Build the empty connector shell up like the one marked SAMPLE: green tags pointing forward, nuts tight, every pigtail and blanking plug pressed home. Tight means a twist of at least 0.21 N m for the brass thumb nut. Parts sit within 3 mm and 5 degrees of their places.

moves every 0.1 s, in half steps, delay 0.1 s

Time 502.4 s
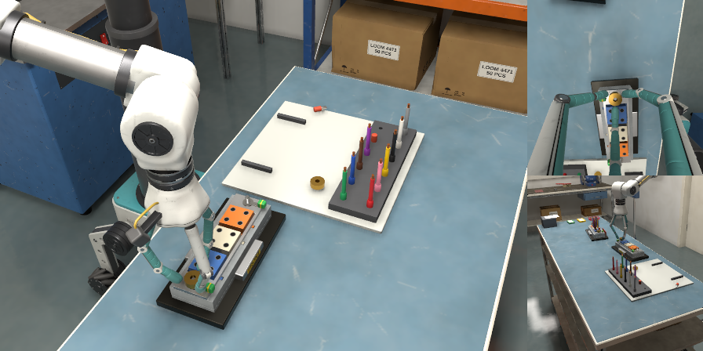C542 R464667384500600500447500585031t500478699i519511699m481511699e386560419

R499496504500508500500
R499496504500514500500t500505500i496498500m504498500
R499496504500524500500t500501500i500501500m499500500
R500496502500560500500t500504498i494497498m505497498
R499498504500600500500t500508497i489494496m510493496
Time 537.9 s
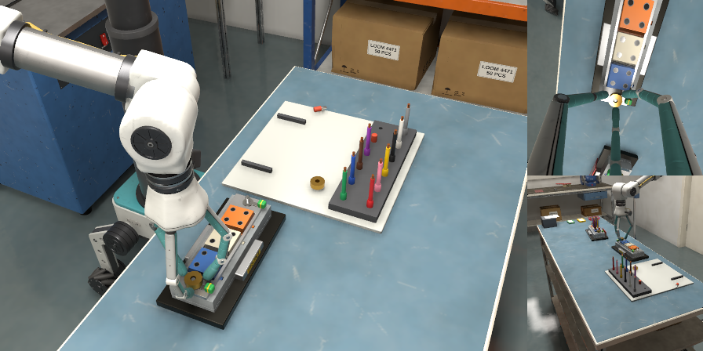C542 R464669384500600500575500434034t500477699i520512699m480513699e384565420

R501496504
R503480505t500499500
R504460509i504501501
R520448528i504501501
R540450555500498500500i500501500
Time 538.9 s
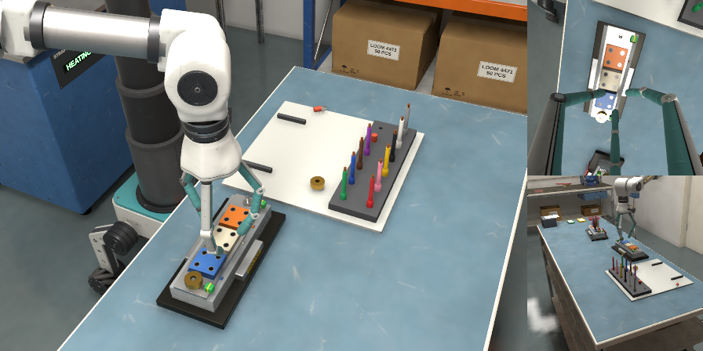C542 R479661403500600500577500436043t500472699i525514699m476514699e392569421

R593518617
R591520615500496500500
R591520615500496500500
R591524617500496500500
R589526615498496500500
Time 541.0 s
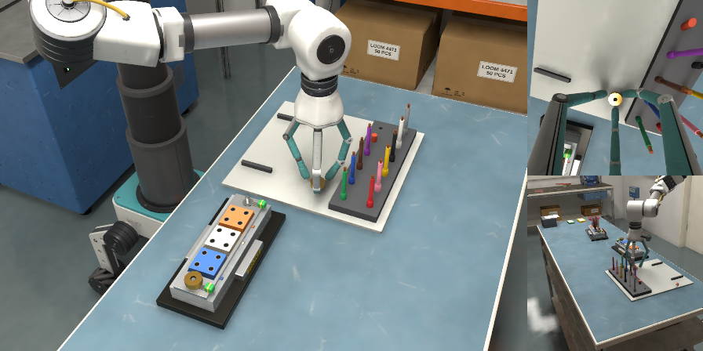C542 R516679447500600500581500441033t500476699i519511700m480512699e426588436

Rt500504500i495497500m504498500
Rt500504500i499500500m504498500
R498494501500498500500t500504500m504498500
R496478501500488500500t500502499i494496498m505497498
R492462498500474500500t500504498i489493496m508495497
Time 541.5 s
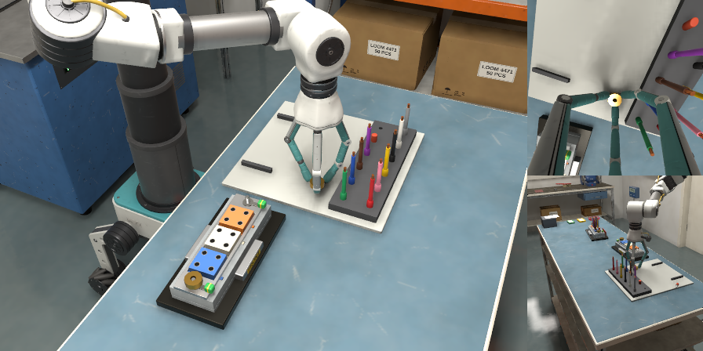C542 R515679447500600500582500443024t500482699i516509700m484510700e426588436

R482452489500442500500i491494497m506496497
R469454482500412500500t500506498i491496497m508496497
R460460478500392500500t500507498i490496497m510496497
R456468477500384500500t500508498i489494496m511495496
R454470476500382500500t500508498i487493496m512493496e463452464
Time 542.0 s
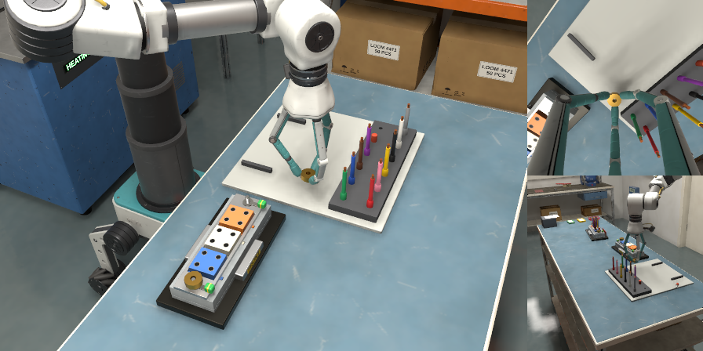C542 R510671444501600500600499491022t500482699i514508699m484509699e421582431

R455472475500382502500t500509497i486492495m514492495e463452466
R453472474500382502500e462450468
R453474474500382502500i486493495
R453474474500382500500
R455474475500382500500
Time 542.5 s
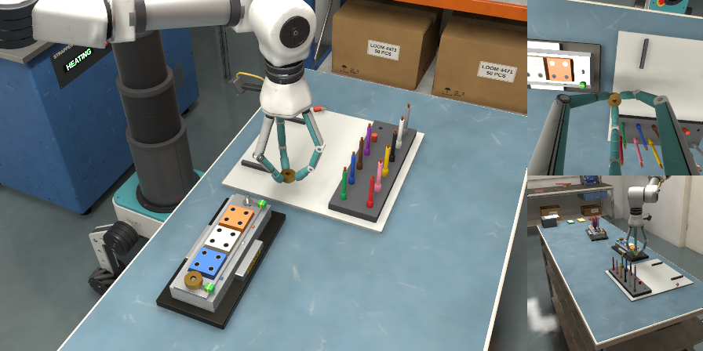C542 R500665438500600500564500576021t500482698i514508699m484509699e411571423

R454474476500382500500
R455474475500382502500
R453476474500382502500
R453478474500382502500
R451486474500390500500
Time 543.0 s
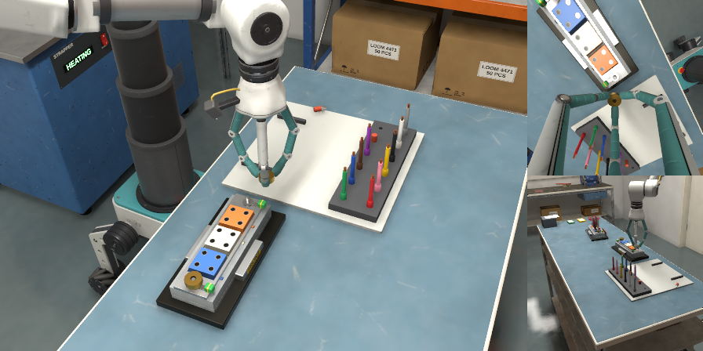C542 R491661432500600500492500600021t500482698i514508699m484509699e404565420

R455494475500404500500
R465510483500438500500
R482522491500468500500e490498500
R494524501e500500500
R500516502
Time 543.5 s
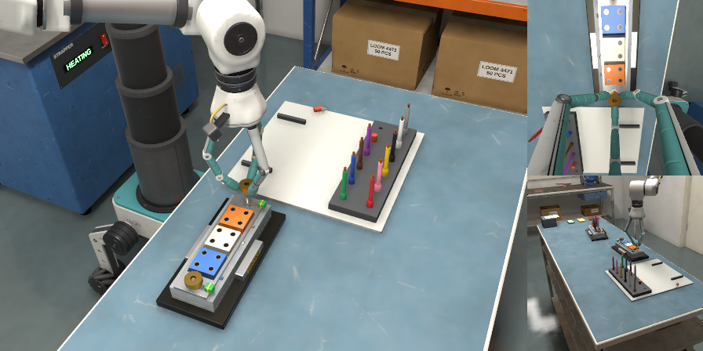C542 R483663428500600500442500582021t500482698i514508699m484509699e397561419

R500508502
hold
R499500504
hold
hold
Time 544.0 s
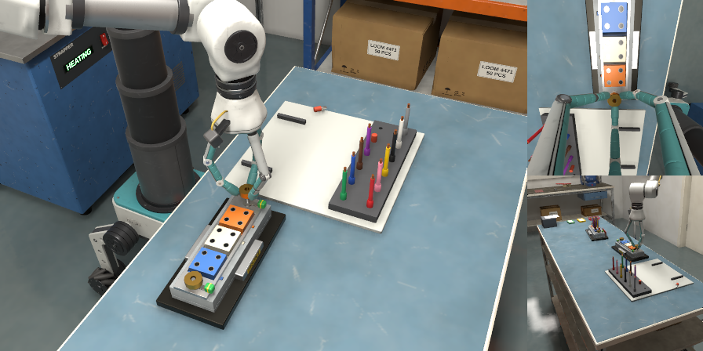C542 R483665428500600500442500582021t500482698i514508699m484509699e397561419

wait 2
R498498501501500502500
R498498501503500505500
hold
R499498504
R499500504
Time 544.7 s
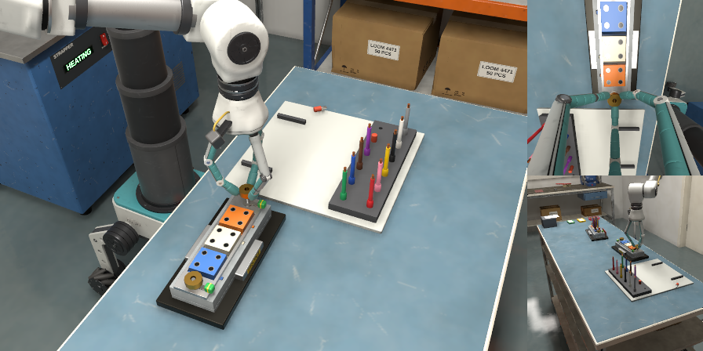C542 R483665428498600502442498581021t500482698i514508699m484509699e399561419

R497504503
R498508501
R500508502
R500508502
R499506504
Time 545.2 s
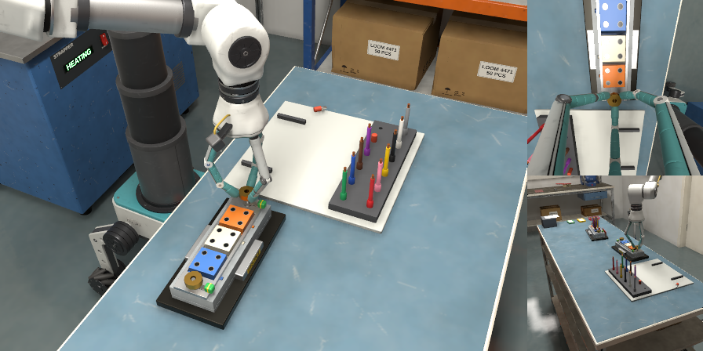C542 R483666428498600502442497582021t500482698i514508699m484509699e399562419

hold
Rt500508498i486494495m515493494
R500498502
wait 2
R500496502502548500500
R500496502503596503500
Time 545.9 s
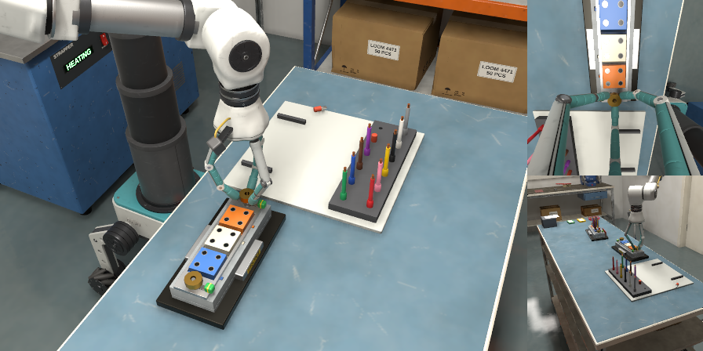C542 R483667428498600502442497582021t500482698i514508699m484509699e399563419

R500496502503632503500
R499496504501642502500
R499496504500644500500
R499496504500646500500e481504502
R499496504500646500500
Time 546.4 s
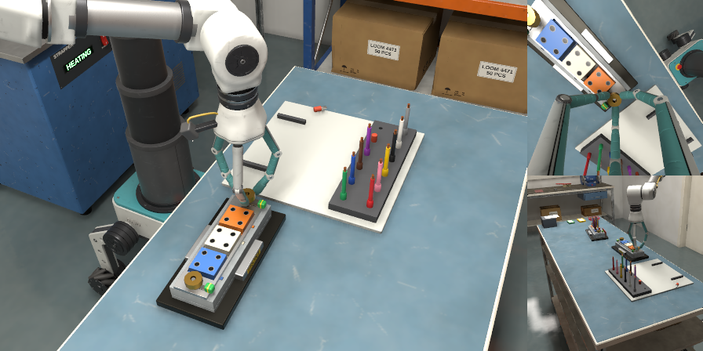C542 R483667428499600505523495597021t500482698i514508699m485509699e397565420

R499496504500646500500i484494495m514491495
R499496504500646500500
R499498504500646500500
R501498504500646500500e489512503
R501496504500646500500
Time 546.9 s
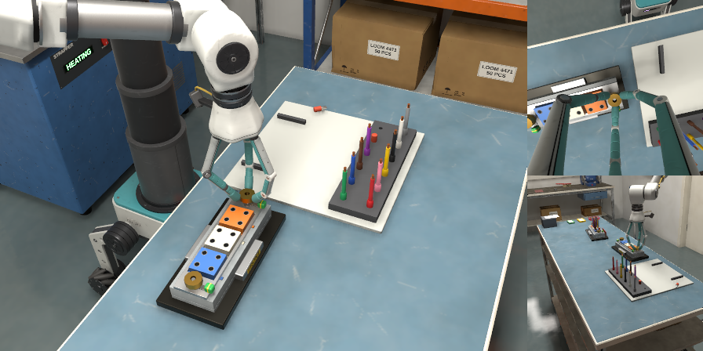C542 R484667428504600503597496526021t500482698i514508700m485509699e394567420

R501496504500646500500
R501496502498646500500
R501498502498646500500
R501496502498646500500e502520509
R500498502500646500500i485495495
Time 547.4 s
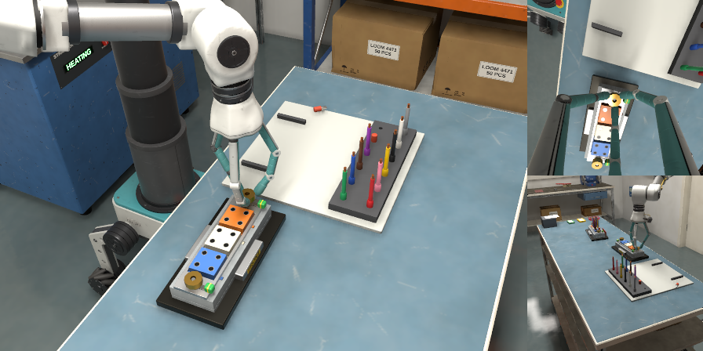C542 R484668428504600498569496427021t500482699i514508700m484509699e393571422

R500498502500646500500
R500498502500646500500e508522510
R500496502498644500500
R500496502498644500500
R500498502498638500500
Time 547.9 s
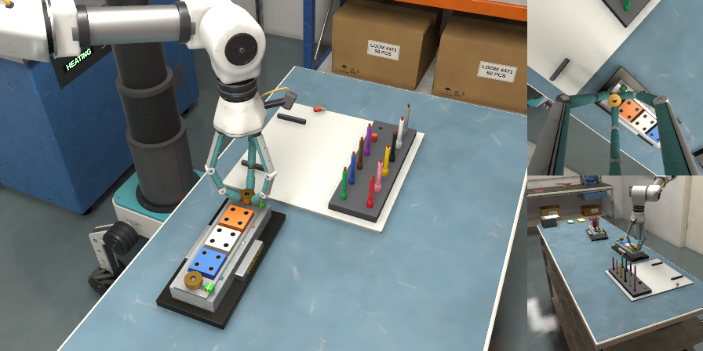C542 R484668428500600496469496405021t500482698i514508700m484509699e394576424

R500498502498598500500
R500496502500552500500
hold
R500496502500504500500
hold
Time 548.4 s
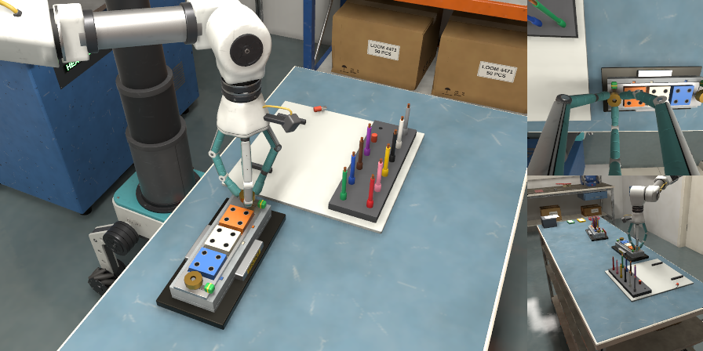C542 R484668428497600496418496443021t500482698i514508700m484509699e395580426

hold
R497494503505484497500t500506499i489496496m511494496
R497492503509462496500t500502500i496499499m504498499e486478488
R497488503509422496500t500499500i501500500m499500500e489472485
R497488503504388499500i501500500m499501500e496470484
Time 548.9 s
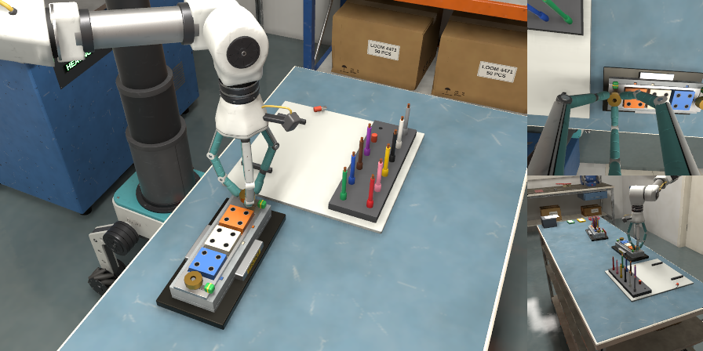C542 R484667428499600499426499433023t500481699i514509700m483508699e394579425

R499488504500364500500t500499500i501500500m499501500
R499492504500356500500t500498500i501500500m499501500
R499496504500354500500t500499500
R497498503502354500500t500501500i502501500
R500498502500354500500t500500501i503501500m500501500
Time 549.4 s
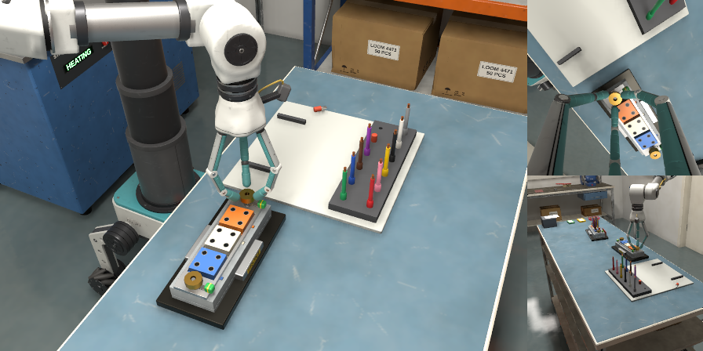C542 R484666428500600500526500403027t500480699i516510700m482510699e394573423

R500498502500352500500t500499500e504476491
R500498502500352500500
R500496502500352500500t500499500m499500500
R500498502500354500500
R500498502500354500500
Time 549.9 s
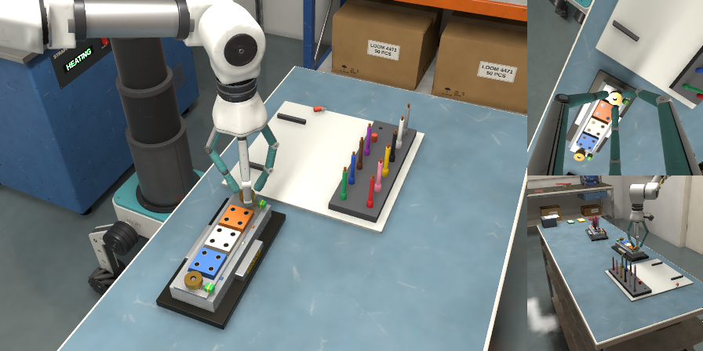C542 R484666428500600500595500468030t500479699i519511700m481511700e395570421

R500496502500354500500
R499496504500354500500
R499496504500354500500e506480493
R499498504500352500500
R498498501500352500500
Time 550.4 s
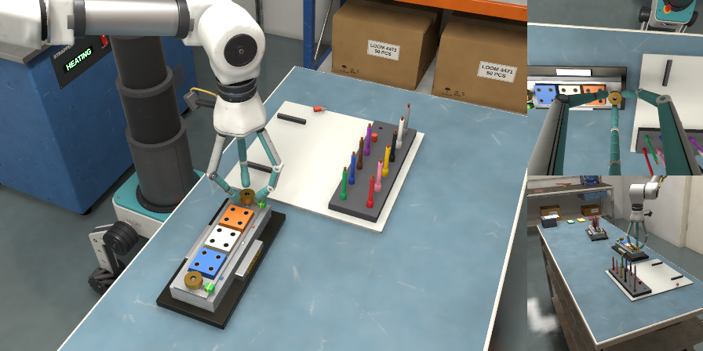C542 R484666428500600500573499568030t500478699i519511700m481511700e396567420

R498498501500352500500
R500496502498354500500
R500498502498354500500
R500496502500354500500e505484495
R500496502500354500500
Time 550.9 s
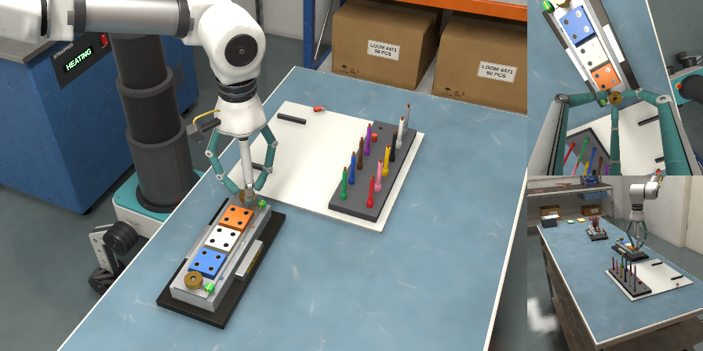C542 R484666428500600500464500593030t500478699i519511700m481511700e397563419

R500496502500354500500
R499498504500352500500
R499498504500352500500
R499498504500360500500e503486497
R500502502500402500500
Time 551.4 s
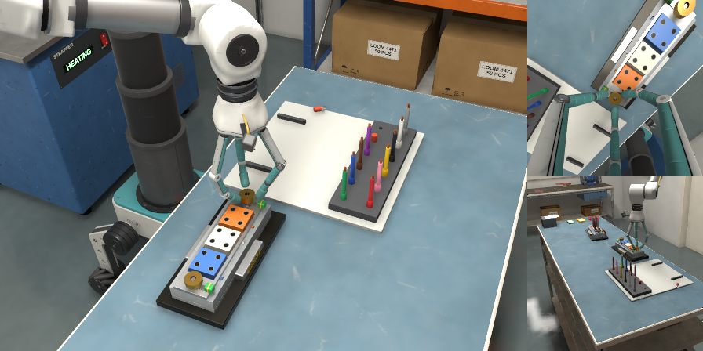C542 R484666428500600500402500522030t500478699i519511700m481511700e398561419

R500504502500448500500
hold
hold
hold
hold
R499498504498504500500t500505500i494497499m505498500
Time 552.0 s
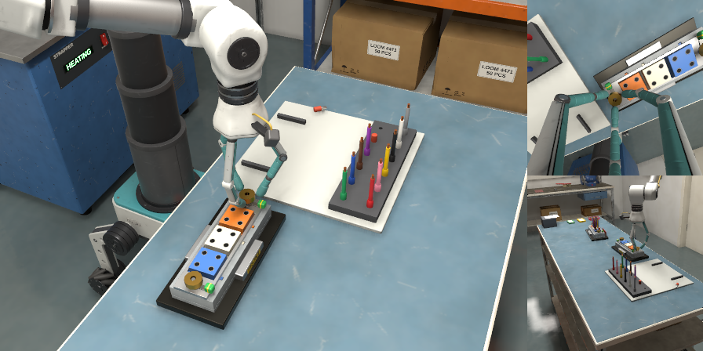C542 R484667428499600501401500489030t500478699i519511700m481511700e399560418

R499498504498508500500
R499498504498514500500t500505500i495497500m505498500
R500498502500524500500t500503499i497498499m503498499
R498498501500562498500t500506498i491495497m508495497
R498498501500604498500t500510496i485493494m513491494
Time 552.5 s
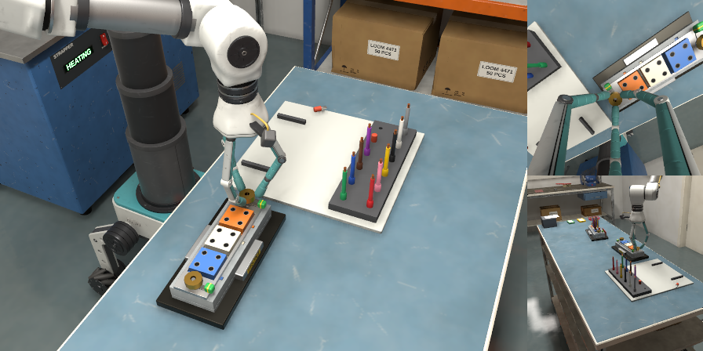C542 R484667428500600500400500500023t500482700i516508700m484510700e399561418

R497498503500636500500t500511496i484493494
R499496504500646500500i485495495m513490495e495512503
R499496504500650500500
R499496504500650500500t500510497m512490495
R499496504500650500500
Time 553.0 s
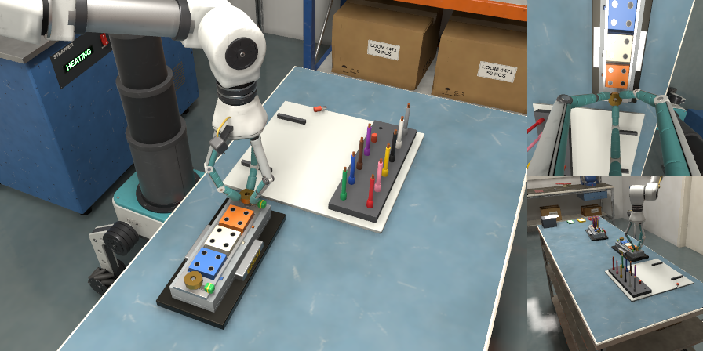C542 R484667428500600500454500589021t500483699i515507699m485509699e397564419

R501496504500650500500e497510503
R501496504500650500500
R501496502500650500500i484496495
R501496502500650500500
R501496502500650500500
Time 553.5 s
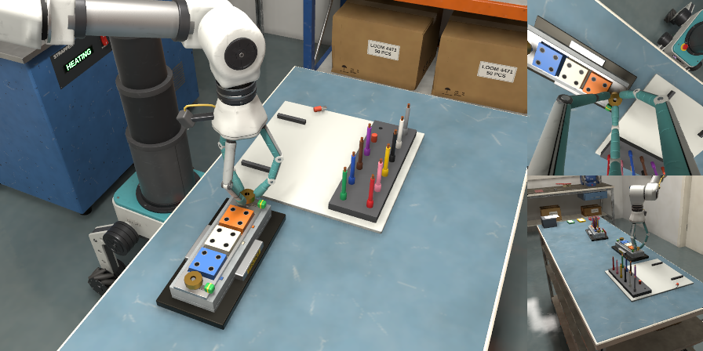C542 R483667428500600500549500587021t500483699i515507699m485509699e397566420

R501496502500650500500e497512503
R501496502500650500500
R501496502498650500500
R501496502498650500500
R500496502500650500500
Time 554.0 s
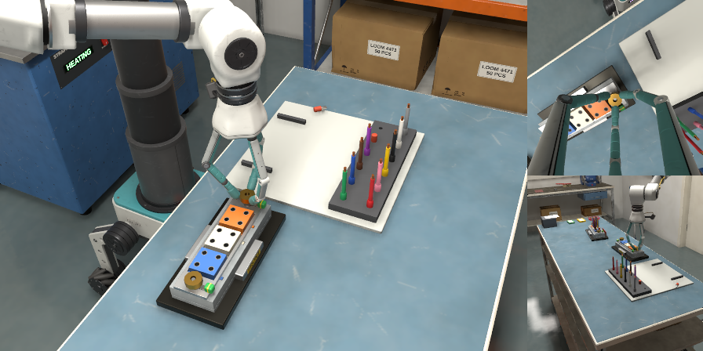C542 R484667428500600500600500495021t500483699i515508699m485509699e396569421

R500496500500650500500i484497495m512489495e495512505
R500496500500650500500
R500496500500650500500
R498496501500650500500
R498496501500650500500i486496495m514491495
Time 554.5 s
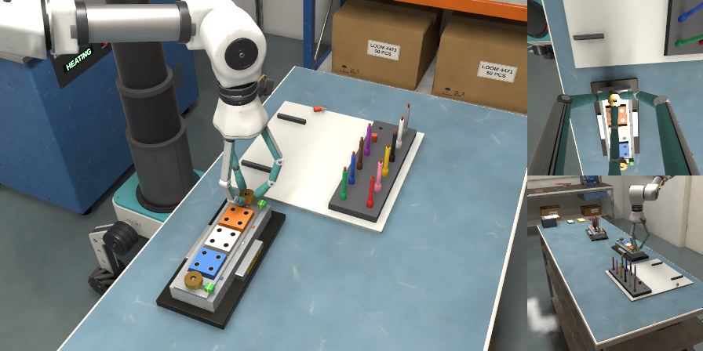C542 R484667428500600501541500409021t500483699i514508699m484508699e395573423

R498496501500650502500e494516509
R498496501498648501500
R497496503498648501500
R497498503498642500500
R497496503500602500500
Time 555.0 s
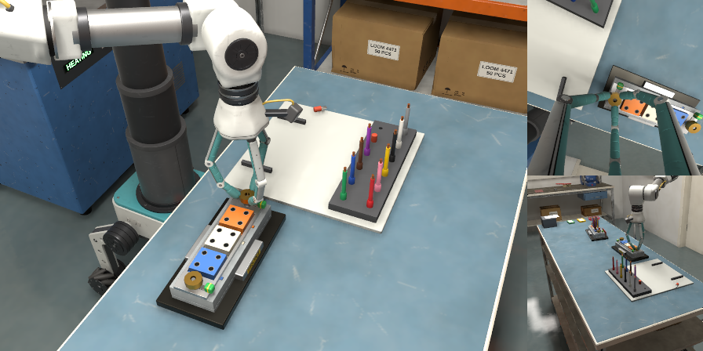C542 R484667428500600500429500429021t500483699i514508699m484508699e394578425

R497496503500554500500
hold
hold
hold
R499494504500482500500t500507498i489497497m511493496e499488494
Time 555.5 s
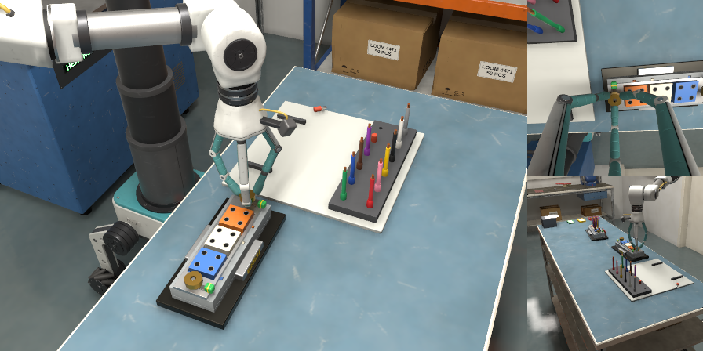C542 R484667428500600500415500448021t500483699i514508699m484508699e393580426

R499492504500460500500t500503499i496499499m504498499
R497490503500422500500t500499500i501500500m499500500
R497490503500390500500t500499500i501500500m499501500
R497490503500370500500t500499500i502500500m499502500
R499494504500362500500t500498500i502501500m499502500
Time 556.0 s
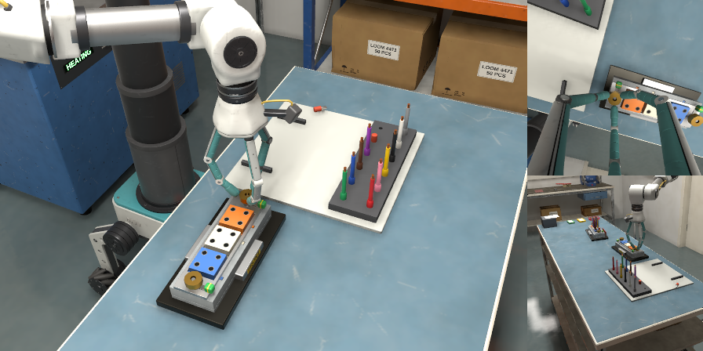C542 R484666428500600500447500415025t500481699i515509700m482509700e394577425

R501496504500360500500t500499500e503476488
R501498504500360500500i502501500
R500498502500360500500t500499500
R500498502500360500500
R500498502502360500500
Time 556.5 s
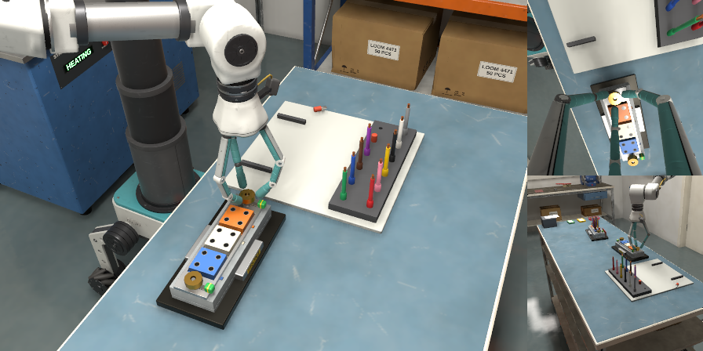C542 R484666428500600500546500411029t500479699i518511700m481510700e395573423

R500496502502360500500m500501500
R500496502500360500500e504476491
R497498503500358500500
R500496502500358500500
R499498504500358500500
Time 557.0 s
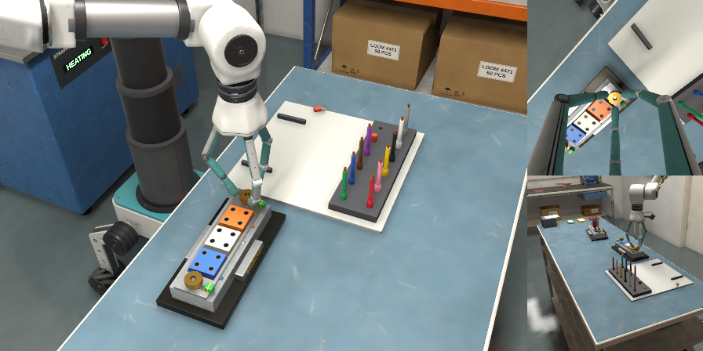C542 R484666428500600500600500494030t500479699i518511700m481511700e396569421

R500496502500360500500
R499498504500360500500i501500500
R499496504500360500500
R499498504500360500500
R500496502500360500500e503482495
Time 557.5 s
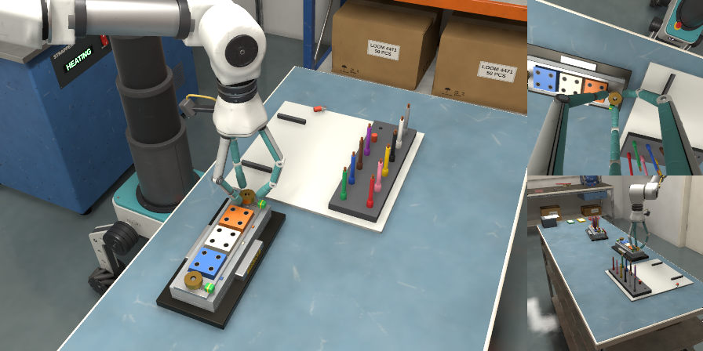C542 R484666428500600500556500583030t500479699i519511700m481511700e396566420

R498498501500360500500
R500496500500360500500
R500498502500366500500
R499502504500404500500
R499504504
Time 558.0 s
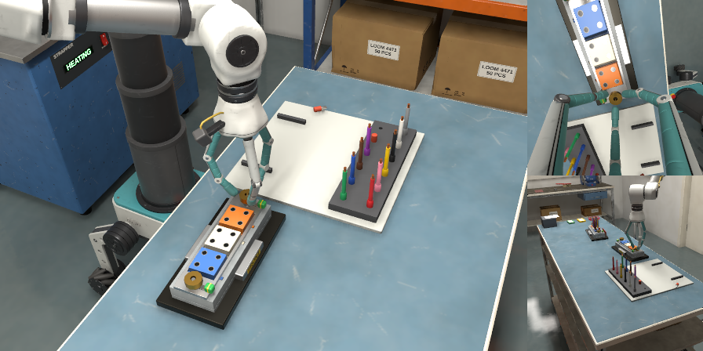C542 R484666428500600500459500591030t500479699i519511700m481511700e398563419

R499504504
hold
hold
hold
R500498502498504500500t500502501i497499500m503498500
R500498502498506500500t500504501i495498500m505497500
